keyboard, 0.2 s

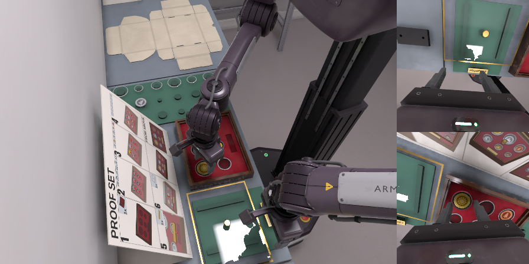R 10 770 441, 0 100 0, -61 0 79, 50. L 174 724 234, 0 100 0, -23 -1 97, 81. Base. Camera 822, -1 81 58, 100 1 0

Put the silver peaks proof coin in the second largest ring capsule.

R> a6 r12 w18 e3
